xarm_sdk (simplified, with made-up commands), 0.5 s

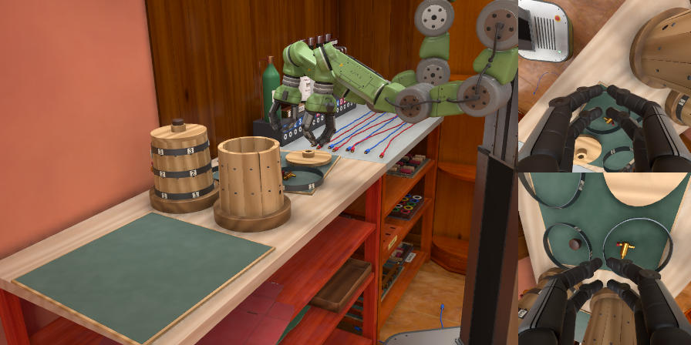R 533 -368 190, 25 1 -97, -88 41 -22, 4, tips 18 -10 147, 18 10 146, -18 10 147, -18 -10 146. L 450 -166 194, 14 2 -99, 99 9 14, 5, tips 19 10 146, 18 -10 147, -18 -10 146, -18 10 146. Base. Camera 764 1324 643, -8 -94 -34, -99 10 -5
right.set_servo_cartesian([532.9, -368.1, 189.8, -166.9, 6.2, -113.6])
right.set_gripper_position(29)
right.move_thumb(18.4, -10.1, 146.8)
right.move_index(18.4, 10.2, 146.2)
right.move_middle(-18.4, 10.5, 146.5)
right.move_ring(-18.4, -10.4, 146.2)
left.set_servo_cartesian([450.2, -165.5, 194.4, 172.1, -0.2, 95.1])
left.set_gripper_position(30)
left.move_thumb(18.8, 10.2, 146.3)
left.move_index(18.4, -10.3, 146.6)
left.move_middle(-18.4, -10.4, 146.4)
left.move_ring(-18.4, 9.9, 146.3)
base.move(0.0, 0.0, 0.0)

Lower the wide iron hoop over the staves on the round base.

right.set_servo_cartesian([533.6, -367.6, 189.7, -166.9, 6.2, -113.6])
right.set_gripper_position(32)
right.move_thumb(18.4, -10.3, 146.9)
right.move_index(18.4, 10.5, 146.3)
right.move_middle(-18.4, 11.0, 146.6)
right.move_ring(-18.4, -10.7, 146.3)
left.set_servo_cartesian([450.7, -165.2, 194.3, 172.1, -0.2, 95.1])
left.move_thumb(18.8, 10.3, 145.8)
left.move_index(18.4, -10.6, 146.1)
left.move_middle(-18.4, -10.1, 146.3)
left.move_ring(-18.4, 10.3, 146.4)
base.move(-11.4, -77.9, 7.8)
